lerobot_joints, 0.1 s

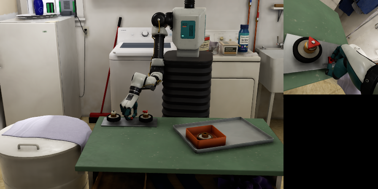R joints 14 -1 86 -15 -65 25, 522 -265 825, 0 0 -100, 92 -39 0, 11, tips 18 28 106, 18 64 108, 6 43 69, -10 40 61, -21 39 55. Torso joints 407. Base. Camera 2097 118 1494, -93 -19 -31, -20 98 -1
{"j1.pos": 13.9, "j2.pos": -0.6, "j3.pos": 86.1, "j4.pos": -15.4, "j5.pos": -65.5, "j6.pos": 24.8, "grip.pos": 11, "thumb_x.pos": 17.9, "thumb_y.pos": 28.2, "thumb_z.pos": 106.3, "index_x.pos": 17.6, "index_y.pos": 64.3, "index_z.pos": 107.7, "middle_x.pos": 6.5, "middle_y.pos": 43.2, "middle_z.pos": 68.6, "ring_x.pos": -9.8, "ring_y.pos": 40.3, "ring_z.pos": 61.2, "little_x.pos": -20.7, "little_y.pos": 39.5, "little_z.pos": 55.4, "t1.pos": 407.3, "forward.pos": 0.0, "left.pos": 0.0, "turn_left.pos": 0.0}

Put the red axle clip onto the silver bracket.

{"j1.pos": 13.9, "j2.pos": -0.6, "j3.pos": 86.2, "j4.pos": -15.4, "j5.pos": -65.6, "j6.pos": 24.8, "grip.pos": 0, "thumb_x.pos": 17.9, "thumb_y.pos": 34.2, "thumb_z.pos": 104.3, "index_x.pos": 18.6, "index_y.pos": 57.3, "index_z.pos": 105.2, "middle_x.pos": 6.5, "middle_y.pos": 43.2, "middle_z.pos": 65.6, "ring_x.pos": -9.8, "ring_y.pos": 40.4, "ring_z.pos": 58.9, "little_x.pos": -20.8, "little_y.pos": 39.2, "little_z.pos": 53.9, "t1.pos": 407.3, "forward.pos": 0.0, "left.pos": 0.0, "turn_left.pos": 0.0}
